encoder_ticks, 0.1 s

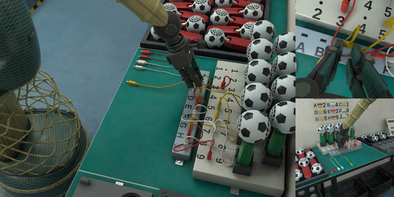R joints 144 1 3 101 -25 -21 34, 849 -223 85, 40 -9 -91, -19 -98 1, 17. Torso joints 518. Camera 798 -1071 889, -9 68 -73, 100 8 -5
3686,2063,2085,3202,1767,1813,2432,17,518

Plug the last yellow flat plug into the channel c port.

3680,2056,2089,3191,1771,1807,2435,9,518
